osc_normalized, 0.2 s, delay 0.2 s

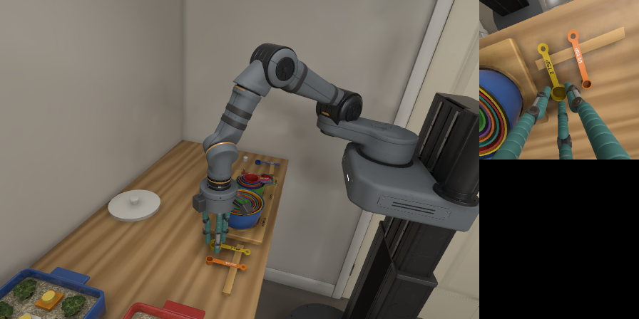R 483 215 23, -1 -1 -100, -41 91 0, 36. Base. Camera 315 812 608, 18 -88 -45, -97 -24 9

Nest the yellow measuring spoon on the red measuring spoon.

[0.000, 0.000, 0.000, 0.000, 0.000, 0.000, 0.53, 0.000, 0.000, 0.000]
